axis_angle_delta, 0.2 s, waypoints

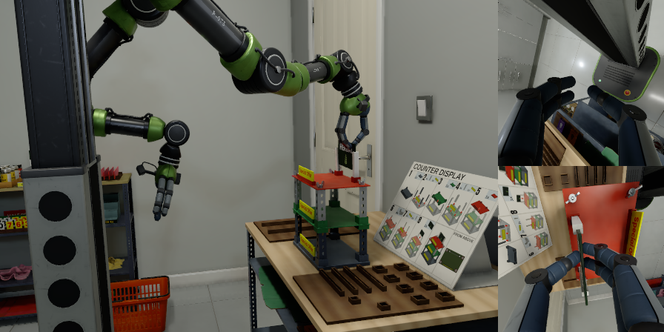R 654 174 348, -10 2 -99, -99 2 10, 0, tips 0 -7 145, 12 8 146, -12 8 145. L 78 132 195, -20 -64 -74, -24 77 -59, 17, tips 0 18 145, 12 -16 146, -12 -16 146. Base. Camera 106 -1029 474, 19 97 -14, 98 -19 -3

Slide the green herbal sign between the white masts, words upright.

right position: -0.1 -0.1 -1.6; rotation: -0.44 0.69 -0.57 0.2; thumb: 0.0 2.1 -1.1; index: 0.0 -2.0 -1.0; middle: 0.0 -1.9 -0.9
left position: 0.0 0.0 0.0; gripper: 1.7; thumb: 0.0 0.1 0.0; index: 0.0 -0.1 0.0; middle: 0.0 0.0 0.0
base: 0.0 0.0 0.0
